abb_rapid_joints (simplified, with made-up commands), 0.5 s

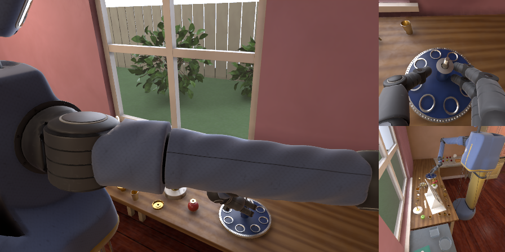R joints 79 62 -124 125 -19 -66 -141, 661 -368 81, 67 -17 -72, -21 -98 3, 46, tips 0 -35 177, 15 34 178, -15 33 178. Torso joints 868. Base. Camera -164 -637 898, 75 49 -44, 53 -85 -4
MoveAbsJ [78.9,62.2,-123.8,125.1,-18.7,-65.9,-141.5], v10, fine, tool0;
g_MoveTo 46.1;
Set_thumb [0.0,-35.2,176.6];
Set_index [15.2,33.6,177.8];
Set_middle [-15.2,33.3,177.8];
Set_torso [867.6];
Set_base [0.0,0.0,0.0];

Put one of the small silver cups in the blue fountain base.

MoveAbsJ [80.2,63.9,-120.7,128.8,-28.4,-66.4,-135.2], v80, fine, tool0;
g_MoveTo 45.6;
Set_thumb [0.0,-35.2,176.5];
Set_index [15.2,34.0,177.9];
Set_middle [-15.2,33.7,177.8];
